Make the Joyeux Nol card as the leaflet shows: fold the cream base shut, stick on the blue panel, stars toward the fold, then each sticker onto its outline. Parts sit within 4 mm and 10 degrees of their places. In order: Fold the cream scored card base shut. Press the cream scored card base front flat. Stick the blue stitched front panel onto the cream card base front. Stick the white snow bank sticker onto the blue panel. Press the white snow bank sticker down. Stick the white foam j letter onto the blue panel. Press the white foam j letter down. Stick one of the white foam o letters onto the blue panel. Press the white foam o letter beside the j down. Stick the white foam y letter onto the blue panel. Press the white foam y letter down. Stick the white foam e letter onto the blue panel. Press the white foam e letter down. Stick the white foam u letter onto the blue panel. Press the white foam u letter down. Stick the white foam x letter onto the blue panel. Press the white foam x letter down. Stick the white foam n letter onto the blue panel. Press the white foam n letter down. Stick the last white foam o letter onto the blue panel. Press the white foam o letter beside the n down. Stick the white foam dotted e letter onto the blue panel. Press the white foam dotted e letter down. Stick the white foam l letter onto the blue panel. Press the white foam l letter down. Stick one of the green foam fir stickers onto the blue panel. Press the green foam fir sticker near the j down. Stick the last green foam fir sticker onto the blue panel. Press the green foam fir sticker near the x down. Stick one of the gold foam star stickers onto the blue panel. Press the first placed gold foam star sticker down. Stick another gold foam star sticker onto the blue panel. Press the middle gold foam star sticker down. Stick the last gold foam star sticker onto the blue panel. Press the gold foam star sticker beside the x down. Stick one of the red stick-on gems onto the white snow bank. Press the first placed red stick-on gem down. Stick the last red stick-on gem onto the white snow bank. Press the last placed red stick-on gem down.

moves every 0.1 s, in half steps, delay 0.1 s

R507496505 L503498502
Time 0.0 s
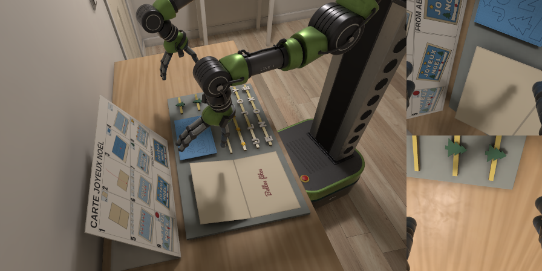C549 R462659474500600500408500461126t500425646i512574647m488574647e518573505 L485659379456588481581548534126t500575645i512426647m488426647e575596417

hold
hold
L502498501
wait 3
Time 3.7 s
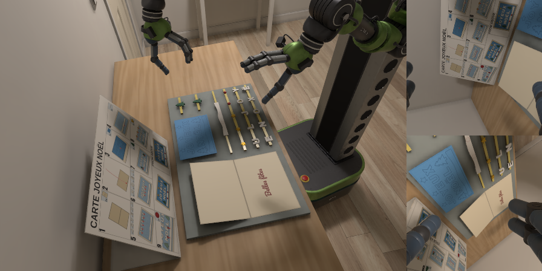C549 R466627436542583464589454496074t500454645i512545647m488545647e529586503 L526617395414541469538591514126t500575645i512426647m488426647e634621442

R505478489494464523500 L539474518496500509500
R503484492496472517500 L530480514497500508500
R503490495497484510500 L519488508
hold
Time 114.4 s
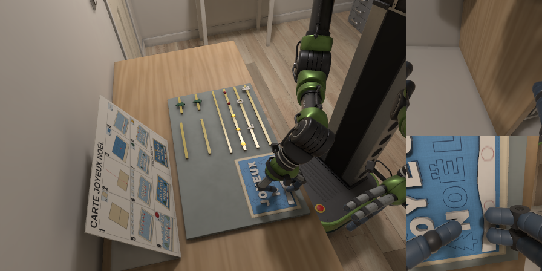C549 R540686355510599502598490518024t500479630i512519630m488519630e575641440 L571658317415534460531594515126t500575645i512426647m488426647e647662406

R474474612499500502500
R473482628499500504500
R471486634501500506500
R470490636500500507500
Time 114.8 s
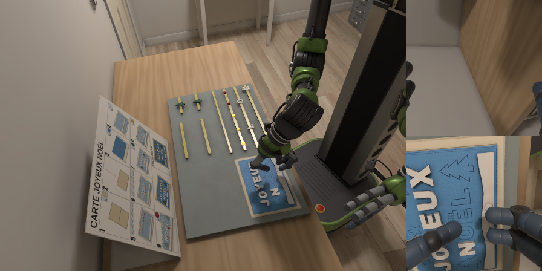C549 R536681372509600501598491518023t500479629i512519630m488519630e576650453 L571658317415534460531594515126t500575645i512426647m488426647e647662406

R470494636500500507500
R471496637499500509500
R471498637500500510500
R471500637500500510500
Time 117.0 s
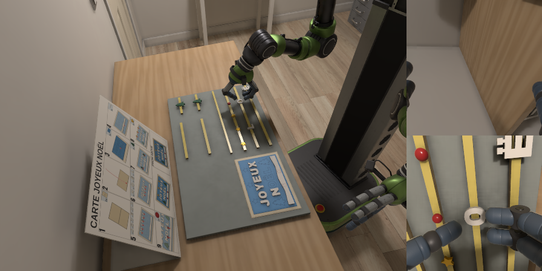C549 R518685454498600499598503518023t500479629i512519630m488519630e602661504 L571658317415534459531594515126t500575645i512426647m488426647e647662406

R502520501502498501500
R502516501
R502510501
R502504501
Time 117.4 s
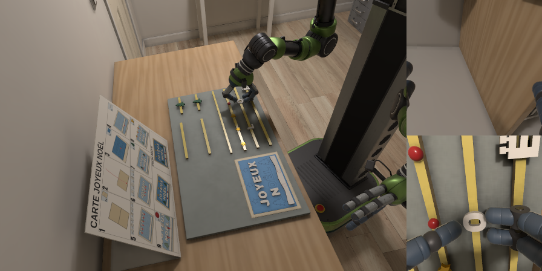C549 R518688454497600500598503519023t500479629i512519630m488519630e603661505 L571658317415534459531594515126t500575645i512426647m488426647e647662406

hold
hold
Rt500504500i500496500m500496500
Rt500505500i500495500m500495500
hold
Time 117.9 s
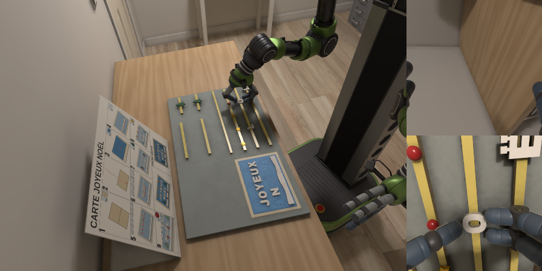C549 R518688454497600500598503519019t500481629i512517630m488518630e603661505 L571658317415534459531594515126t500575645i512426647m488426647e647662406

Rt500505500i500495500m500495500
Rt500501500i500499500m500499500
Rt500501499i500499499m500499499
hold
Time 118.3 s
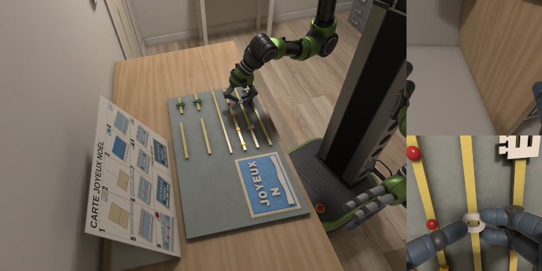C549 R518688454497600500598503519013t500485629i512515631m488515631e603661505 L571658317415534459531594515126t500575645i512426647m488426647e647662406

Rt500503499i500497499m500497499
hold
R502494501
R503486500
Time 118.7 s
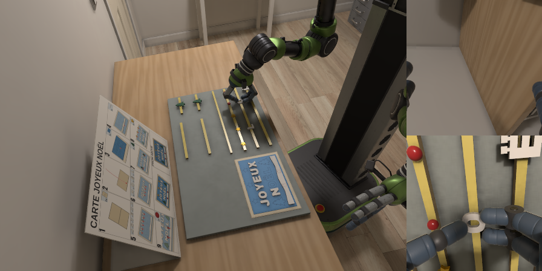C549 R518688454497600500598503519013t500485629i512514631m488515631e603661505 L571658317415534459531594515126t500575645i512426647m488426647e647662406

R503476492
R507470480
R511472457
R514478432
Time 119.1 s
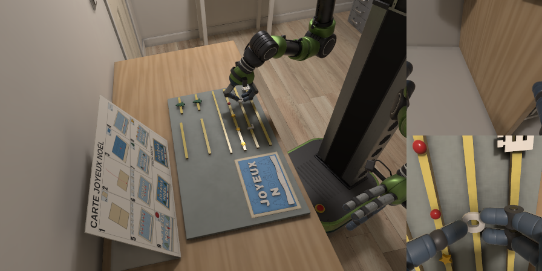C549 R519684452497600500598503519012t500485630i512514631m488515631e601661504 L571658317415534459531594515126t500575645i512426647m488426647e647662406

R519484405
R523488389498502499500
R526492381
R525494378
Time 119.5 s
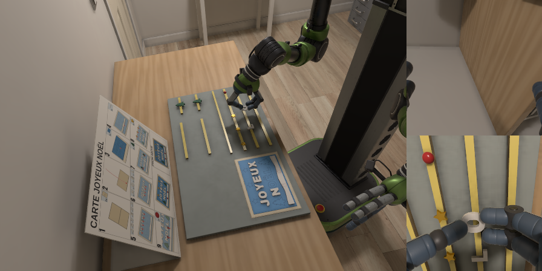C549 R521682435497600500598503519012t500485630i512514631m488515631e593662499 L571658317415534459531594515126t500575645i512426647m488426647e647662406

R525496378
R525498378500502500500
R525500378
R525500378
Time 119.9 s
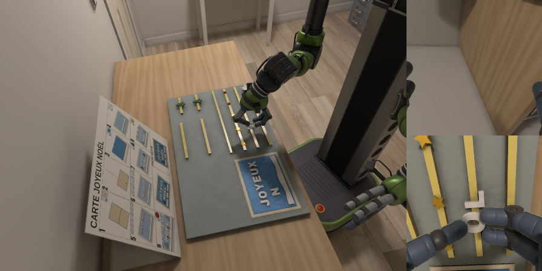C549 R525681413497600500598503518012t500485630i512514631m488515631e585661486 L571658317415534459531594515126t500575645i512426647m488426647e647662406

R525502378
R525502378
R524504380497502500500
R526506381
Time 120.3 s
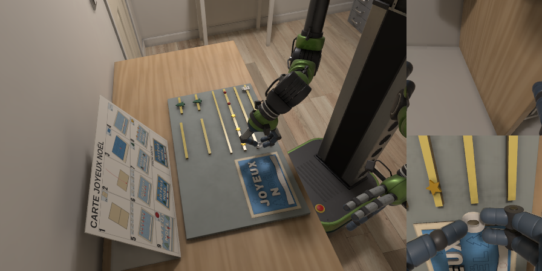C549 R529682391497600501598503517012t500485630i512514631m488515631e580658470 L571658317415534459531594515126t500575645i512426647m488426647e647662406

R524508387
R523508396
R518510412
R515510427
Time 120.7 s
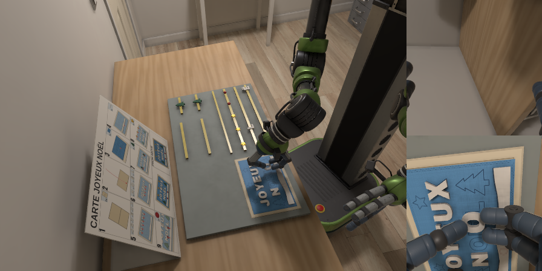C549 R533684370497600500599503516012t500485630i512514631m488515631e577651455 L571658317415534459531594515126t500575645i512426647m488426647e647662406

R511510447
R509508463
R504506481
hold
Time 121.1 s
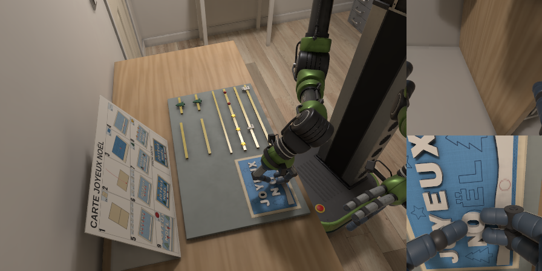C549 R535686361497600500599503516012t500485630i512514631m488515631e577646446 L571658317415534459531594515126t500575645i512426647m488426647e647662406

hold
hold
R503502502
R503508502
R503512502
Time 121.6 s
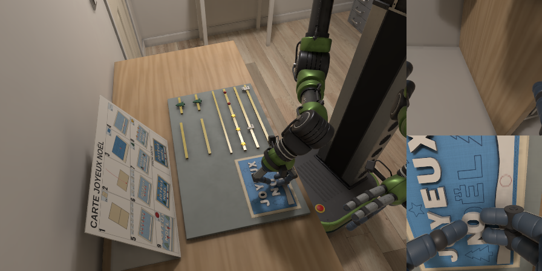C549 R535686360497600500599503516012t500485630i512514631m488515631e577646445 L571658317415534459531594515126t500575645i512426647m488426647e647662406

R502512501
hold
hold
hold
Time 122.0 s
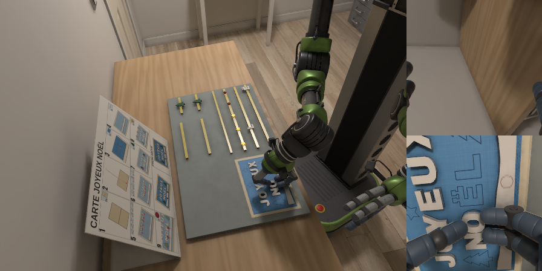C549 R535688360497600500599503516013t500485629i512514631m488515631e577646446 L571658317415534459531594515126t500575645i512426647m488426647e647662406

Rt500503498i500498499m500498499
Rt500501500i500499500m500499500
Rt500499500i500501500m500501500
Rt500497500i500502500m500502500
Rt500496500i500504500m500504500
Rt500497500i500503500m500503500
hold
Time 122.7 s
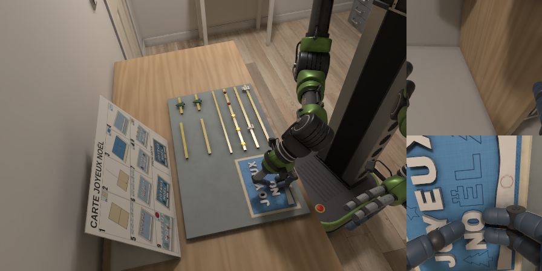C549 R535688360497600500599503516018t500482630i512517631m488517631e577646446 L571658317415534459531594515126t500575645i512426647m488426647e647662406

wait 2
R500494503
R502488504500500497500
R505488503503500485500
R508492503504500473500
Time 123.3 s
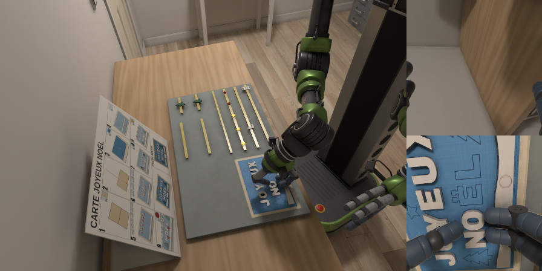C549 R536688360498600500599502516020t500481630i512518631m488518631e577646445 L571658317415534459531594515126t500575645i512426647m488426647e647662406

R506498502505500476500
R503504502502500487500
R500510503
R502514504
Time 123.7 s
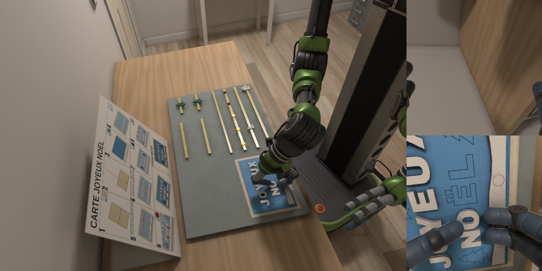C549 R537688360510599502598490516020t500481630i512518631m488518631e574644443 L571658317415534460531594515126t500575645i512426647m488426647e647662406

R502512504
R502510504
hold
hold
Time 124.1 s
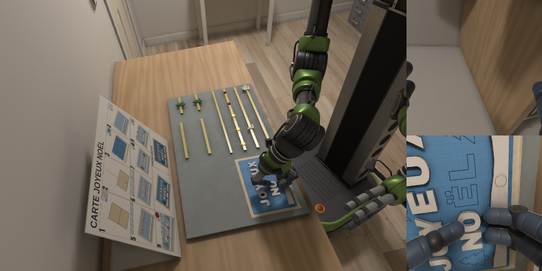C549 R536689360510600501598490516019t500482628i512518631m488518631e574644443 L571658317415534459531594515126t500575645i512426647m488426647e647662406

Rt500499502
R504504505t500493503i500505500m500504500
R504494505t500492503m500505500
R501482508t500491503
R497472528t500492503
R494464553t500499500
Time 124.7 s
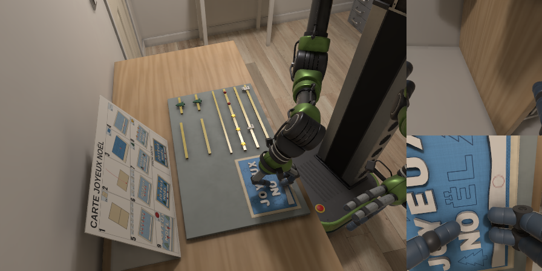C549 R537688360510599502598490516029t500476630i512522631m488522631e574644444 L571658317415534459531594515126t500575645i512426647m488426647e647662406

R492468587t500502499
R488474614
R488482631500500503500
R487486636499500504500
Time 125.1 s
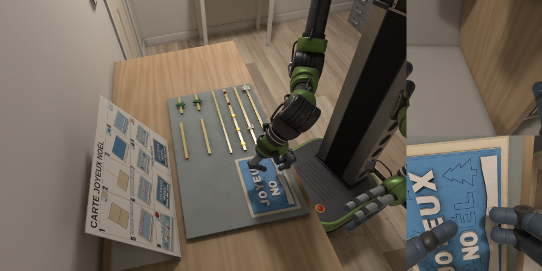C549 R535682373510599501598490516030t500475630i512523631m488523631e575650453 L571658317415534460531594515126t500575645i512426647m488426647e647662406

R487490636501498506500
R487494636501498506500
R486496637500498507500
R487498638500500507500
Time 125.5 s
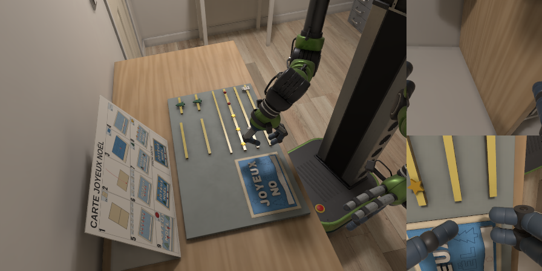C549 R533680396507600501598493517030t500476630i512523631m488523631e579658471 L571658317415534460531594515126t500575645i512426647m488426647e647662406

R487498638499500509500
R487500636500500507500
R487500636501498508500
R487502636501498508500
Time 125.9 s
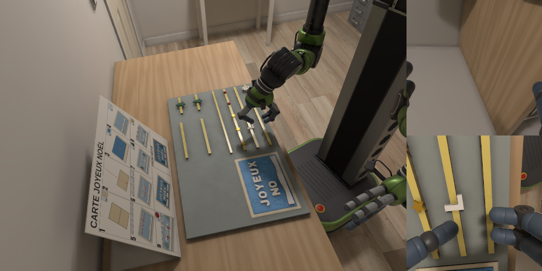C549 R531680421502600499598498517030t500476630i512523631m488523631e587662490 L571658317415534460531594515126t500575645i512426647m488426647e647662406

R487504636
R487506636499500504500
R487508636
R489510632500500503500
